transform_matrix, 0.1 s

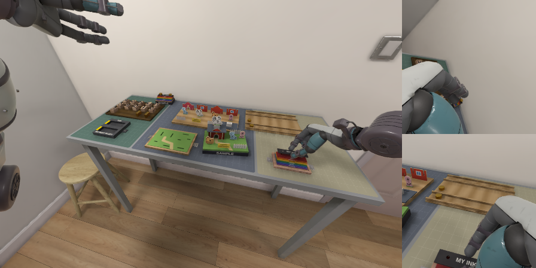R 703 -287 55, 6 43 -90, 99 -14 -1, 7, tips 22 38 153, 24 77 154, 9 54 87. L 657 299 446, 76 -62 -21, -54 -77 33, 119, tips 21 14 152, 30 -130 154, 6 -130 154. Base. Camera 250 12 454, 78 11 -62, 14 -99 0
right matrix: 0.131 0.990 0.056 0.703 0.894 -0.142 0.426 -0.287 0.429 -0.005 -0.903 0.055; gripper: 0.007; thumb: 0.022 0.038 0.153; index: 0.024 0.077 0.154; middle: 0.009 0.054 0.087
left matrix: 0.365 -0.540 0.759 0.657 0.139 -0.774 -0.618 0.299 0.920 0.331 -0.208 0.446; gripper: 0.119; thumb: 0.021 0.014 0.152; index: 0.030 -0.130 0.154; middle: 0.006 -0.130 0.154
base: 0.000 0.000 0.000

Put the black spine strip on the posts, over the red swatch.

right matrix: 0.124 0.990 0.071 0.703 0.889 -0.142 0.436 -0.288 0.441 0.009 -0.897 0.052; gripper: 0.003; thumb: 0.022 0.040 0.153; index: 0.024 0.075 0.154; middle: 0.009 0.054 0.088
left matrix: 0.365 -0.539 0.759 0.657 0.139 -0.774 -0.618 0.299 0.920 0.331 -0.208 0.446
